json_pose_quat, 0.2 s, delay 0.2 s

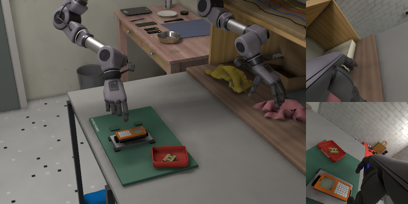R 346 -465 124, 4 -1 -100, 87 -49 4, 39, tips 16 9 117, 24 84 118, 5 43 74, -11 40 66, -27 38 59. L 642 -1 141, 1 -1 -100, -99 -14 -1, 96, tips 15 12 123, 26 -105 124, 5 -106 125, -16 -106 122, -40 -102 103. Base. Camera 1384 -1250 890, -65 59 -48, 68 74 -1
{"right": {"position": [0.346, -0.465, 0.124], "rotation": [0.016, 0.863, 0.504, 0.012], "gripper": 0.039, "thumb": [0.016, 0.009, 0.117], "index": [0.024, 0.084, 0.118], "middle": [0.005, 0.043, 0.074], "ring": [-0.011, 0.040, 0.066], "little": [-0.027, 0.038, 0.059]}, "left": {"position": [0.642, -0.001, 0.141], "rotation": [0.002, 0.754, -0.657, 0.007], "gripper": 0.096, "thumb": [0.015, 0.012, 0.123], "index": [0.026, -0.105, 0.124], "middle": [0.005, -0.106, 0.125], "ring": [-0.016, -0.106, 0.122], "little": [-0.040, -0.102, 0.103]}, "base": [0.000, 0.000, 0.000]}

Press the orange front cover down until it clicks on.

{"right": {"position": [0.355, -0.450, 0.098], "gripper": 0.023, "thumb": [0.016, 0.022, 0.108], "index": [0.024, 0.075, 0.110], "middle": [0.005, 0.043, 0.073], "ring": [-0.011, 0.040, 0.067]}, "left": {"position": [0.642, -0.002, 0.141]}}
